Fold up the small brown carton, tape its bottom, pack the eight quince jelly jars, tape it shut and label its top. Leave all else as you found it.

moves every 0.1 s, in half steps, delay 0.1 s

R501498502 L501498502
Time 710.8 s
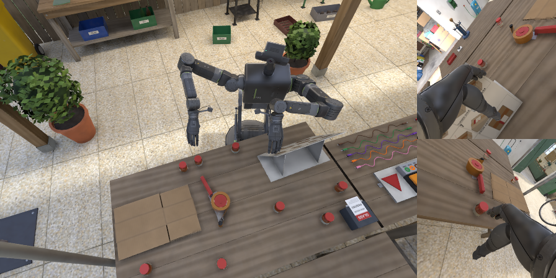C557 R467788440500600500493500400096t515488623i521606624m504606625r487607622l472604602e453723539 L572764411500600500507500600096t515512623i521394624m504394625r487393622l472396602e652731441

R501492502 L501494502
R501482502e493502504 L503482503e494502499
R503470503e488500505 L503468505e494500501
R503458503498500501500e486492507 L503456505498500501500e491490504
R503450505e486488505 L503452505e490482506
R501440502e487484503 L501442502e487474509
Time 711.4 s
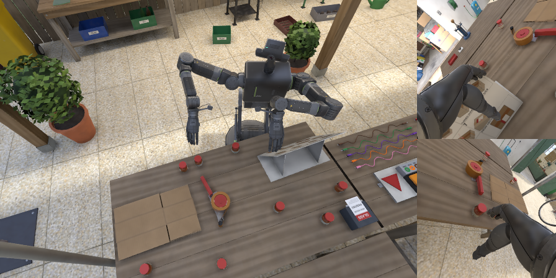C557 R467782440500600499493499400096t515488623i521606624m504606625r487607622l472604602e451722541 L572757411500600499507501600096t515512623i521394624m504394625r487393622l472396602e651729442

R501446502e487482501 L501448502e489470510
R502448500e488480499 L502448500e491466510
R502450500e490480500 L504450501e491466510
R502450500e490482500 L504452501e491466510
R504454501e492482498 L501456502e492466508
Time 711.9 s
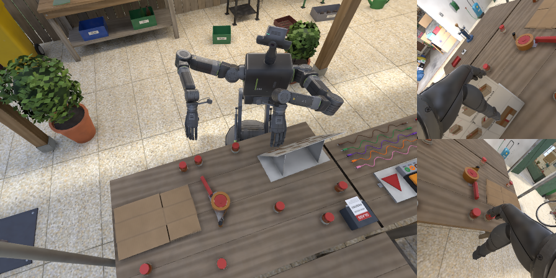C557 R467768440500600499493499400096t515488623i521606624m504606625r487607622l472604602e448717541 L572744411500600499507501600096t515512623i521394624m504394625r487393622l472396602e649721444

R502456500e492484498 L502458500e492468508
R502456500e492484498 L502456500e492468508
R502452500e492482498 L502452500e492464508
R504450501e493484494 L502450500e490462508
R504450499e495486495 L502452500e492464508
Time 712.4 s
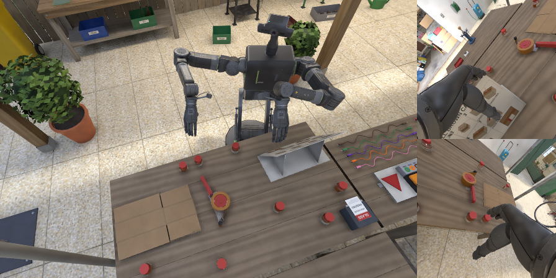C557 R467758440500600499493499400096t515488623i521606624m504606625r487607622l472604602e446713540 L572733411500600499507501600096t515512623i521394624m504394625r487393622l472396602e648713447

R502456499e495492495 L504458501e493468504
R502462500e496496493 L504464501e493472504
R502454500500500500500e496498491 L502456499500500500500e491468504
R502452500e498498489 L502452500e489468503
R502458500e498496489 L502458500e487472501
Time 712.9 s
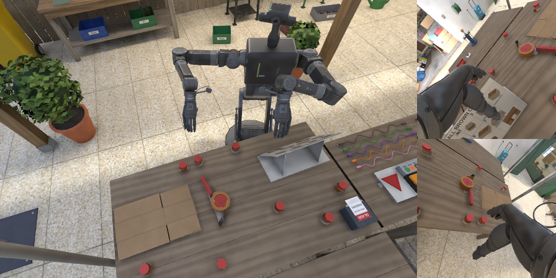C557 R467747440500600499493499400096t515488623i521606624m504606625r487607622l472604602e445712538 L572722411500600500507500600096t515512623i521394624m504394625r487393622l472396602e646705448

R504464501e502494490 L502466500e488480499
R504464501500500500500e499486494 L502468500e487484501
R502470500e500476498 L504472501500500500500e488488499
R502480500e501464502 L503480503e487498501
Re501474502 Le489504502
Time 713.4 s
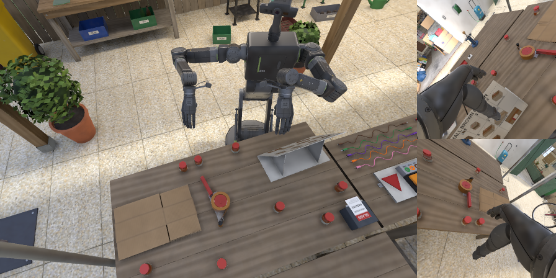C557 R467739440500600500493500400096t515488623i521606624m504606625r487607622l472604602e445708537 L572715411500600500507500600096t515512623i521394624m504394625r487393622l472396602e644702448

L501498502
hold
R502496500500500500500
hold
R504496501 L503496503 B500499501
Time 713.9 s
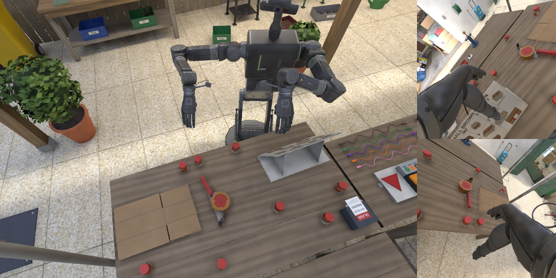C557 R467739440500600500493500400096t515488623i521606624m504606625r487607622l472604602e445708537 L572715411500600500507500600096t515512623i521394624m504394625r487393622l472396602e644702448

B506493509
B515483525
B525472540
B529468546
B526471540
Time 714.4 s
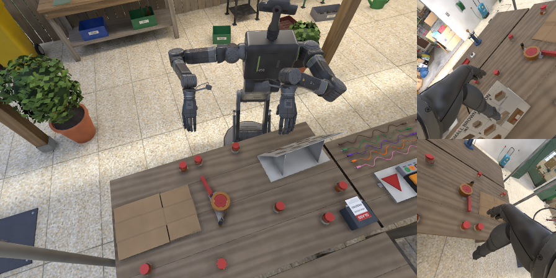C557 R468738426500600500501500400096t515488623i521606624m504606625r487607622l472604602e436708516 L575714405500600499499501600096t515512623i521394624m504394625r487393622l472396602e642702446

B516483524
hold
hold
hold
hold
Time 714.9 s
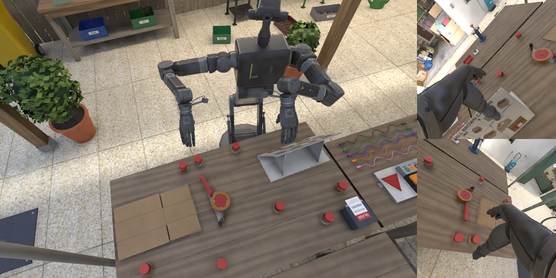C557 R468738413500600500507500400096t515488623i521606624m504606625r487607622l472604602e432706507 L576714399500600500493500600096t515512623i521394624m504394625r487393622l472396602e642703445

hold
hold
hold
hold
hold
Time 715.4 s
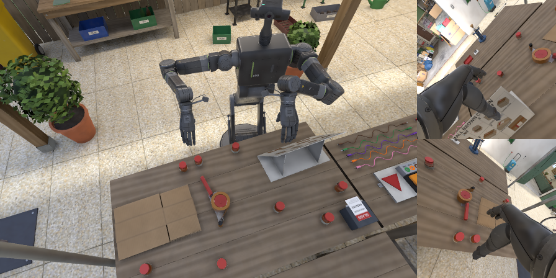C557 R466739412500600501507500400096t515488623i521606624m504606625r487607622l472604602e432708506 L574715398500600500493500600096t515512623i521394624m504394625r487393622l472396602e641702445

hold
Rt503501500i500499500m500499500r500499500l500499500
Rt499509501i501500500m500487501r500491502l499492504
Rt497517502i501493502m500487501r499487503l497489506
Rt498520501i500491502m500487500r496486502l497488505
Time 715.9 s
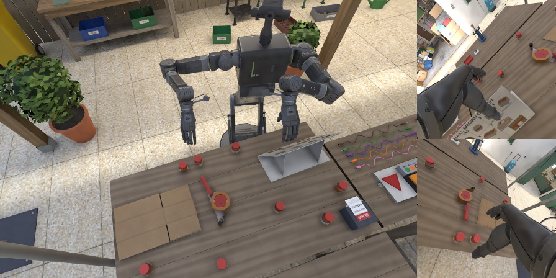C557 R467739413500600500507500400093t515494624i522605624m504599626r487601623l471600605e432707506 L575714398500600500493500600096t515512623i521394624m504394625r487393622l472396602e641702445

Rt500519500m500487499r496486501l497488504
Rt501513499i500494501m500487499r498486500l498488503
Ri500494501r501487500l499488502
Rr502487499l499488502
Ri500496500m500499500r502487498l501488501
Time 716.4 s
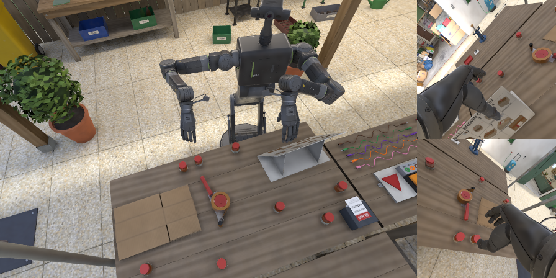C557 R467739413500600500507500400055t515516624i522592627m504581625r484579624l467579611e432707506 L575714398500600500493500600096t515512623i521394624m504394625r487393622l472396602e641702445

Rr501487497l502489500
Ri500498499r501488497l504489499
Ri500497499r502488496l504490499
Ri500496499r502488495l504490498
Ri500495499r502489495l504490497
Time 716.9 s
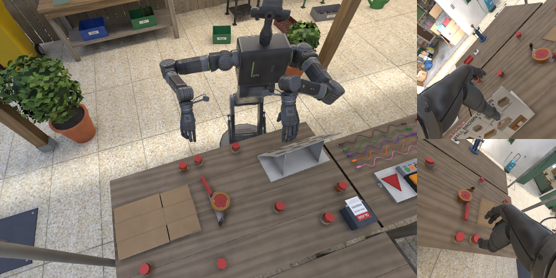C557 R467739413500600500507500400052t515517624i521587626m504580625r487558619l471562611e432707506 L575714398500600500493500600096t515512623i521394624m504394625r487393622l472396602e641702445

Ri500494499r501489494l504490497
Rr501490494l504490496
R503494503r501490493l504491496
Rr502491493l504491495
Rr501491492l504492495
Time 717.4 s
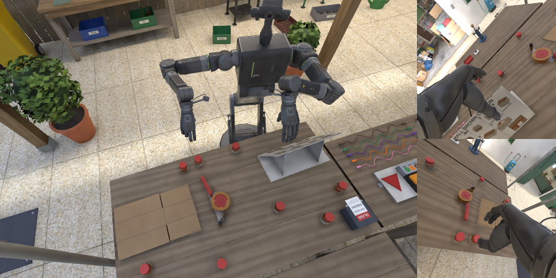C557 R467738413500600500507500400048t515517624i521580625m504580625r490541609l478546605e432707506 L575714398500600500493500600096t515512623i521394624m504394625r487393622l472396602e641702445

Rr501492492
R504498501r501492491l502497497
Rr501493491l502498497
R506506491500506500500r501494492
R510520476500518498500r501496493l502500498
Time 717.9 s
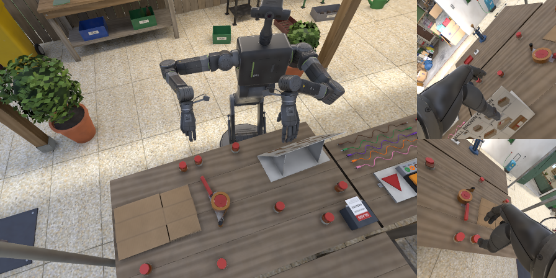C557 R467738413500600500507500400048t515517624i521580625m504580625r491529596l479537598e433710505 L575714398500600500493500600096t515512623i521394624m504394625r487393622l472396602e641702445

R520540451499534498500r500498495l502499497
R525554430499546498500r500499496
R535564416497556497500r500500496l502499497
R537570408497562497500r500500496l502499497
R537574406497564497500r500500496l502499497
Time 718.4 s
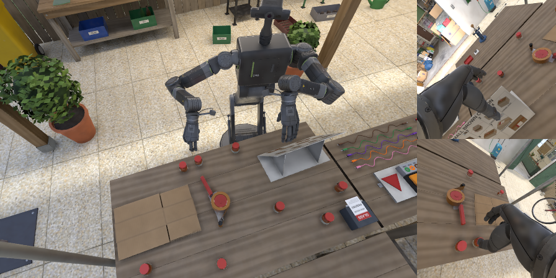C557 R472751398503600499472500404049t515517624i521580625m504580625r492526588l480535594e444734484 L575714398500600500493500600096t515512623i521394624m504394625r487393622l472396602e641702445

R537576406497564497500r500501496l502499497
R535576408497564497500r500501497l502499497
R535574408497564497500r500501497l502499497
R532572413499562498500r500501496l502500497
R529564423498554500500l502500497
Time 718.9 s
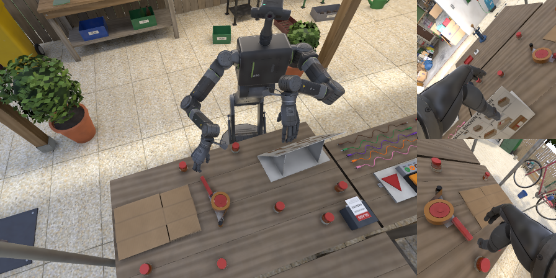C557 R481769374505600495427500432049t515517624i521580625m504580625r492527582l480533590e469745461 L575714398500600500493500600096t515512623i521394624m504394625r487393622l472396602e641702445

R523550440496544499500r500501497l502500497
R517536457496532499500r499501497l502499496
R511522474498520500500r499501497l502499496
R505510489500510502500r500501497l502499496
Rr500502497l502500496
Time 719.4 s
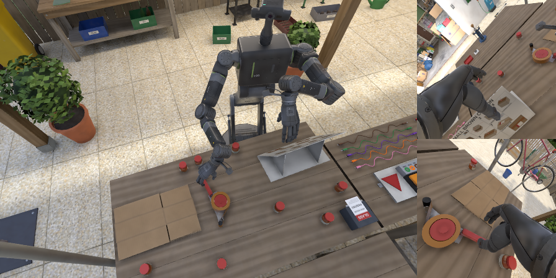C557 R486780361504600493410501456049t515517624i521580625m504580625r491529576l481533585e484744451 L575714398500600500493500600096t515512623i521394624m504394625r487393622l472396602e641702445

Rr500502497
Rr499502497l502500496
Rl502500496
hold
R501508502l501500497
R502524500
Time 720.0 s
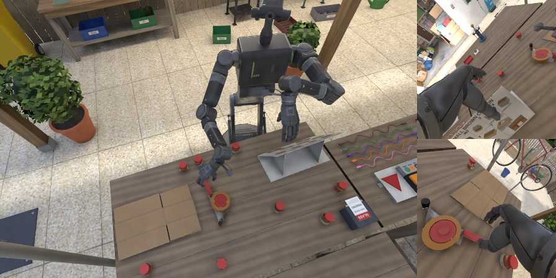C557 R485780361503600492410500457049t515517624i521580625m504580625r491532571l481532579e485744451 L575714398500600500493500600096t515512623i521394624m504394625r487393622l472396602e641702445

R502548500500498500500
R500568498500496500500
R500580498l502500499
R500588498498498500500
R502584499498498500500
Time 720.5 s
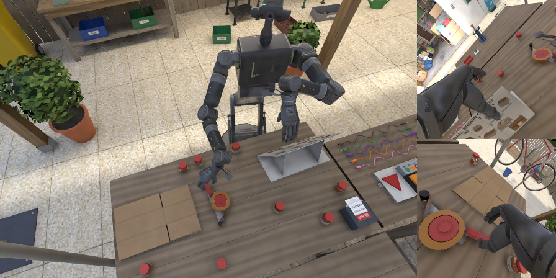C557 R485795360504600493411500455049t515517624i521580625m504580625r491532571l481532577e488748453 L575714398500600500493500600096t515512623i521394624m504394625r487393622l472396602e641702445

R502576500
R503560503
R501544504
R501526502
hold
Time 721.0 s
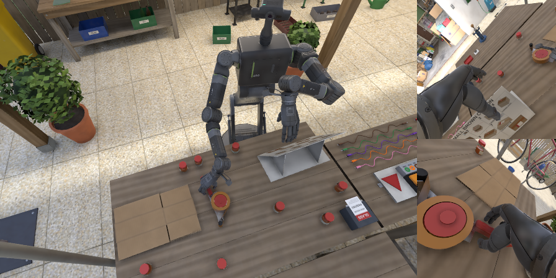C557 R485812360504600492411500454049t515517624i521580625m504580625r491532571l481532577e493751453 L575714398500600500493500600096t515512623i521394624m504394625r487393622l472396602e641702445

hold
hold
hold
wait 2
Rt500514500i500493501m500493501
Rt500517500i501492500m499491500
